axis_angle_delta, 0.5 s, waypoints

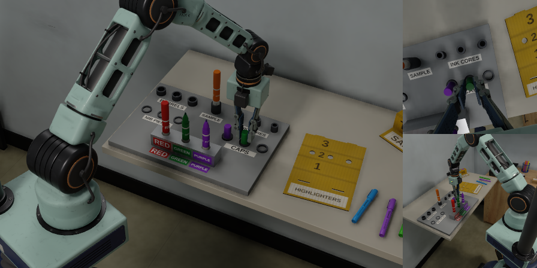R 575 -18 58, 1 0 -100, 32 -95 0, 20. Base. Camera -453 -878 1270, 52 52 -67, 71 -70 0

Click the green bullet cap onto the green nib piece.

position: -0.1 0.0 1.2; rotation: 0.11 -0.99 0.03 0.1; gripper: 0.8
base: 0.0 0.0 0.0
